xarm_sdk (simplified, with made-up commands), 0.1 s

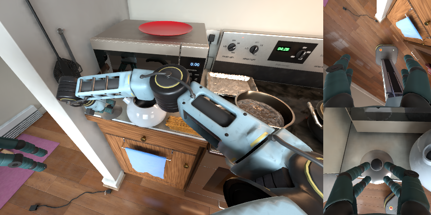R 632 -38 49, 41 -33 -85, -63 -78 0, 29, tips 18 -22 132, 19 23 132, -19 22 132, -19 -22 131. L 368 192 198, 0 0 -100, 0 -100 0, 112, tips 19 66 131, 19 -66 131, -19 -66 131, -19 66 131. Camera 126 -39 479, 62 -36 -70, -50 -87 0
right.set_servo_cartesian([632.0, -37.7, 49.3, 179.7, -32.0, -38.6])
right.set_gripper_position(220)
right.move_thumb(18.3, -22.4, 131.8)
right.move_index(18.6, 22.7, 131.5)
right.move_middle(-18.6, 22.5, 131.6)
right.move_ring(-18.6, -22.4, 131.5)
left.set_servo_cartesian([367.8, 191.7, 197.7, 179.9, 0.2, 0.0])
left.set_gripper_position(850)
left.move_thumb(18.6, 66.1, 131.0)
left.move_index(18.6, -66.1, 131.1)
left.move_middle(-18.6, -66.1, 131.1)
left.move_ring(-18.6, 66.1, 131.0)

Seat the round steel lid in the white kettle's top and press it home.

right.set_servo_cartesian([620.5, -28.6, 54.0, 179.8, -24.9, -34.2])
right.set_gripper_position(340)
right.move_thumb(18.3, -31.0, 130.5)
right.move_index(18.6, 29.4, 131.1)
right.move_middle(-18.6, 30.4, 131.4)
right.move_ring(-18.6, -30.3, 131.3)
left.set_servo_cartesian([367.6, 191.5, 197.8, 180.0, 0.1, 0.0])
